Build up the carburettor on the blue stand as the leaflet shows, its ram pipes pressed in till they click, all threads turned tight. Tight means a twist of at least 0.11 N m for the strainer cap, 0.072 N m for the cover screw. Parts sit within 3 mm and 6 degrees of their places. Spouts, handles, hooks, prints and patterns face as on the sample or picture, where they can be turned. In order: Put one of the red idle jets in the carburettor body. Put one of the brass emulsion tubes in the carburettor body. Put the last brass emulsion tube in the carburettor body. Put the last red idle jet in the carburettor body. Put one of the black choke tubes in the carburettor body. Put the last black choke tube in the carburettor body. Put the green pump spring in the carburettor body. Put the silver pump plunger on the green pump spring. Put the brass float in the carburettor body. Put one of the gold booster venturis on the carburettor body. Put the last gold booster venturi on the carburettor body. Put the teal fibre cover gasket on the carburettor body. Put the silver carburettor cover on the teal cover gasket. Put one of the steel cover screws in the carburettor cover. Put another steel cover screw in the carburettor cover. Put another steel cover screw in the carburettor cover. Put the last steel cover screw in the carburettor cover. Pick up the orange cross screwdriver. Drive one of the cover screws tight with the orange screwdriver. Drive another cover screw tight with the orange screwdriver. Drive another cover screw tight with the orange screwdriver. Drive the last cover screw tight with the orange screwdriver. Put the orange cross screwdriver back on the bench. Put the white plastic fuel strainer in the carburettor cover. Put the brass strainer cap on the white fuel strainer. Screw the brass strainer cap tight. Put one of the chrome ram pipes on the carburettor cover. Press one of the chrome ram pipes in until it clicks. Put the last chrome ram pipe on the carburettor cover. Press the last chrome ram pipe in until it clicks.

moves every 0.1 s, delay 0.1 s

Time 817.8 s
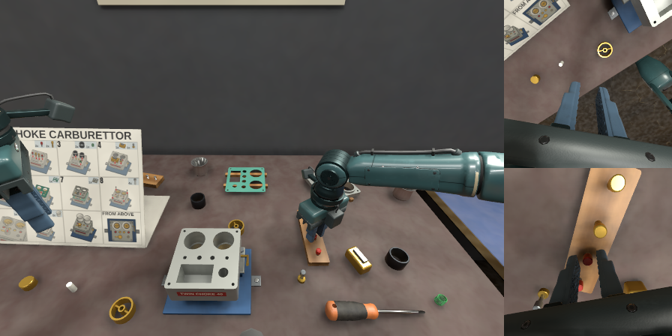C537 R542625344500600500586500551023e601546303 L425568309500600500566500425022e371532260 E500537

R500501500
R500500500500501500486
R500500500
hold
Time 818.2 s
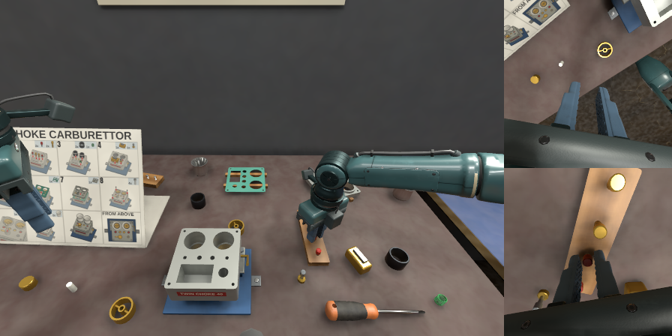C537 R542625344500600500586500550012e601546303 L425568309500600500566500425022e371532260 E500537

hold
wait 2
R500494500 L503503508
R499486500 L508506518
R496478499 L515510533
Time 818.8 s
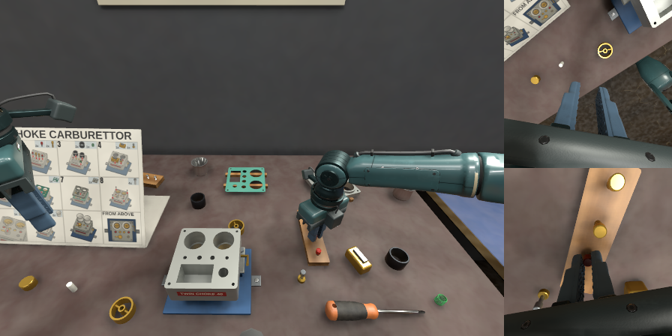C537 R542623344500600500586500550011e601545303 L426569312500600500566499425022e373531264 E500537

R490472496e498484501 L520514545
R477467491e490481505 L523517553e525492543
R463465486e481482510 L524518555501501500500
R454467483499500500500e474485513 L524517555
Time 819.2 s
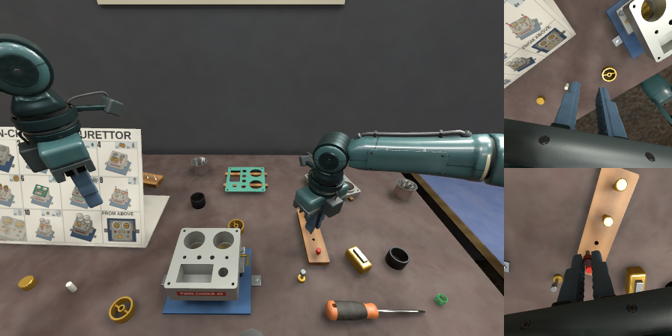C537 R534610341500600501586500550011e597537305 L434575332500600499566499425022e383528282 E500537

R450471482e468485514 L522516550
R449474482e465485513 L516512537
R448475482e461487512 L510507523
R447476482e459488510 L505502511
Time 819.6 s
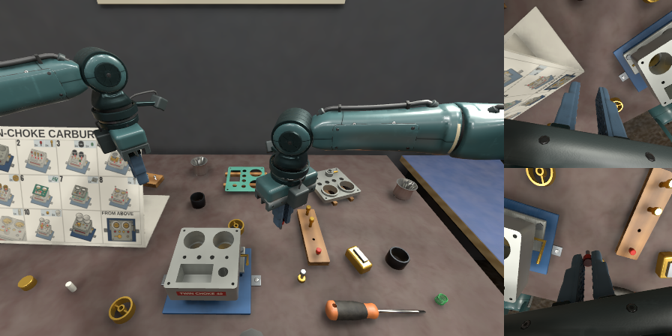C537 R512597333500600500586500550011e581530311 L443581350500600499565500424022e394529294 E500537

R447478481e455489508
R446483480e452490505
R445489480e451492502
R446498481 L500500500
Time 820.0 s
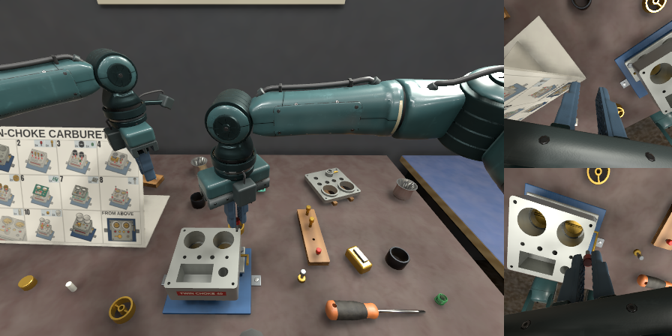C537 R488588325500600500586500550011e559526313 L443581352500600500565500424022e395529295 E500537

R451507482
R465516486
R480521492
R491518497
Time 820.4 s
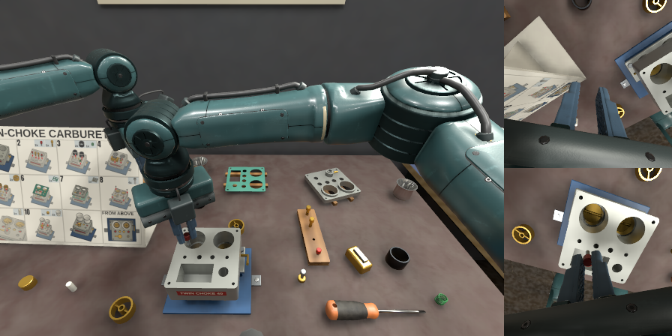C537 R470593317501600500586499550011e544530313 L444581352500600500565500424022e395529295 E500537

R497512500
R500506500
hold
hold
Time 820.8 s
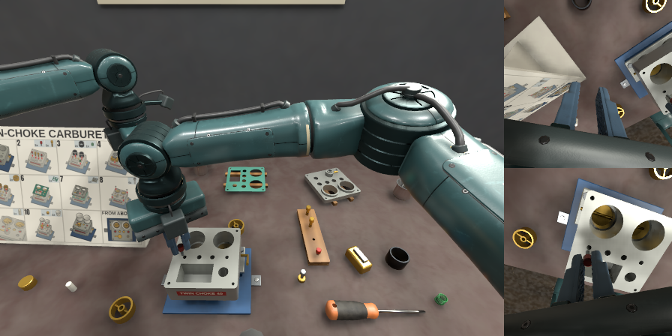C537 R468597317500600500586500550011e543532313 L444581352500600500565500424022e395529295 E500537

hold
R500501501
R501502502
R501503502
R501504502
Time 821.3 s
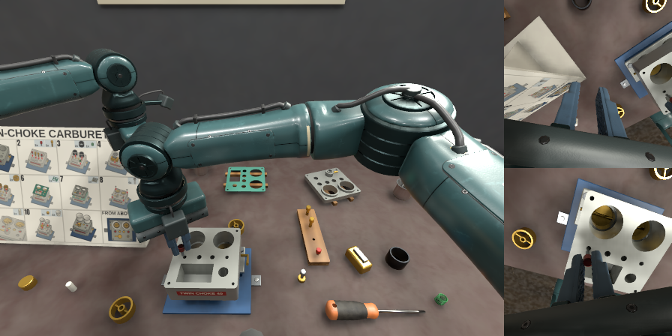C537 R469598317500600500586500550011e543532313 L443581352500600500565500424022e395529295 E500537

R500505501
R500505500
R500505500
R500505500
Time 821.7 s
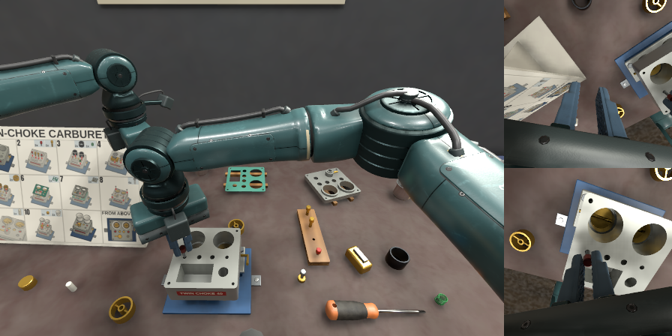C537 R469600318500600500586500550011e543534313 L443581352500600500565500424022e395529295 E500537

R500505500
R500505500
R500505500
R500505500e500500500
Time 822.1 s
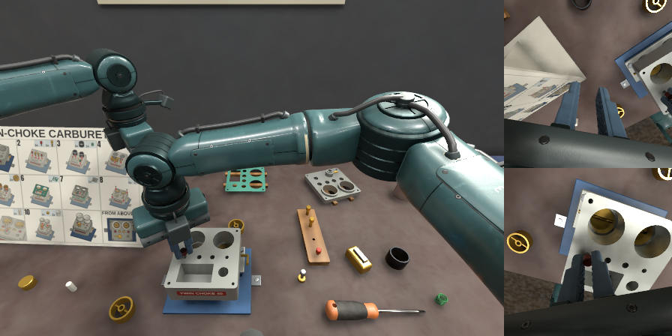C537 R469602318500600500586500550011e543535313 L443581352500600500565500424022e395529295 E500537

R500505500e500500500
R500504500
R500503500
hold
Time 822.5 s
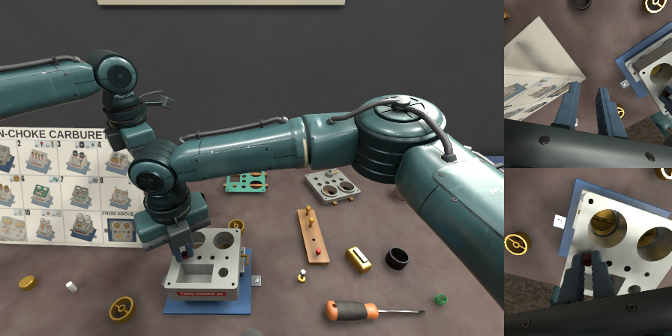C537 R469604318500600500586500550011e543536313 L444582352500600500565500424022e395529295 E500537

hold
R500500500500500500507
hold
hold
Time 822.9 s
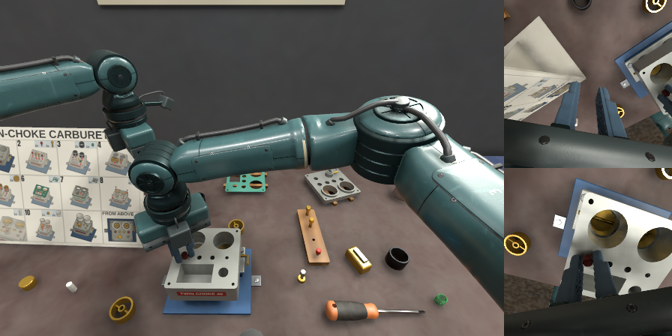C537 R469605318500600500586500550018e543536313 L443582352500600500565500424022e395529295 E500537

hold
hold
R500494500
R501487500
R506480503
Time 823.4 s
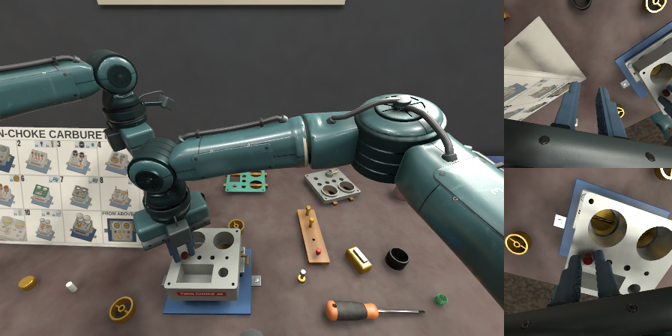C537 R469602318500600500586500550018e543534313 L443582352500600500565500424022e395529295 E500537

R513477507
R528479514500498500500e528487502
R542485521500497500505e541489502
R551495525500497500500e547496501
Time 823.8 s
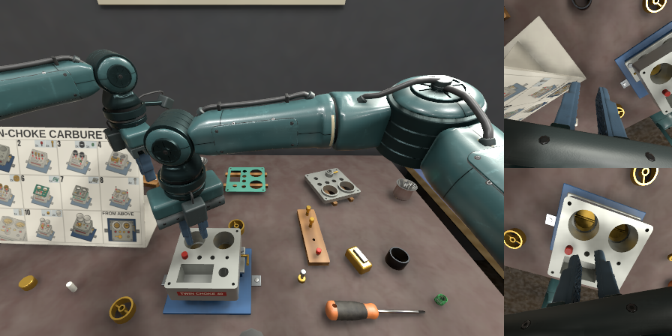C537 R481593324500600501585500552022e555529314 L443581352500600500565500424022e395529295 E500537

R553505526500496500500e548503499
R553513526500496500500e545507497
R552519525500496499500
R552522525500496499500
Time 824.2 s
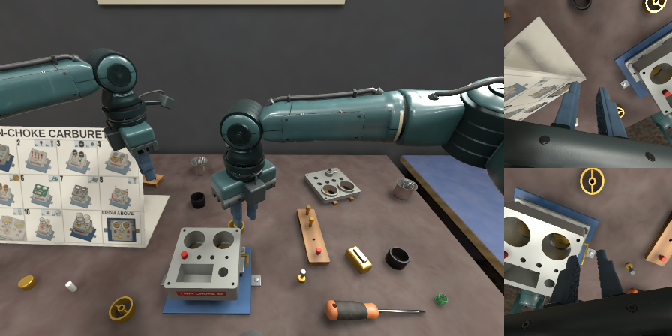C537 R504598335500600500582500557023e575532313 L443581352500600500565500424022e395529295 E500537

R551523525500496500500
R551524525500496500500
R550523525500496499500e528512490
R548520525500497499500e522508491
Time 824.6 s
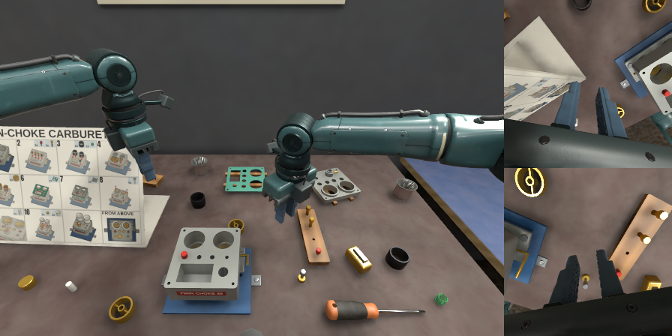C537 R526608346500600500578500563023e590538309 L443581352500600500565500424022e395529295 E500537

R544517523501497500500e520508491
R533512517e513507494
R520507511500499500500e506504497
R508502506
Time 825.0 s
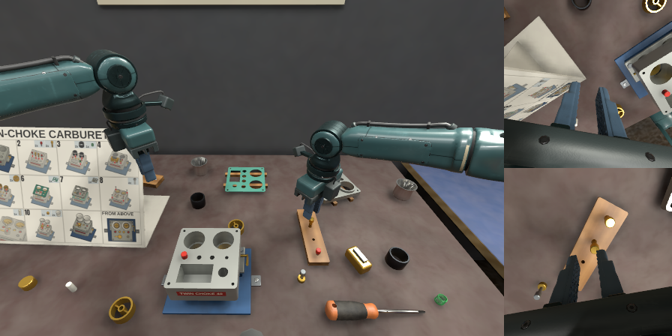C537 R541614354500600500576501565023e596541306 L443581352500600500565500424022e395529295 E500537

R502500502
L500500500
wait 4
R499500499
hold
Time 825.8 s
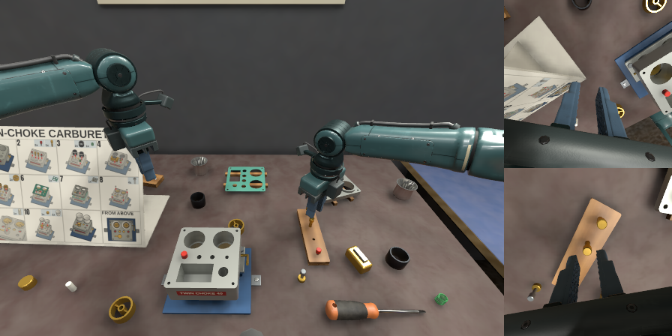C537 R542614354500600500576500565023e597541306 L443581352500600500565500424022e395529295 E500537

hold
hold
R500503500
R500506500
R500510500
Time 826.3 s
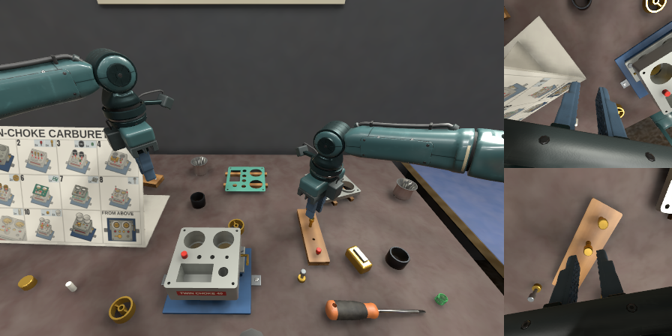C537 R542615354500600500576500565023e596541306 L443581352500600500565500424022e395529295 E500537

R500512501
R500512500
R500510500
R500508500
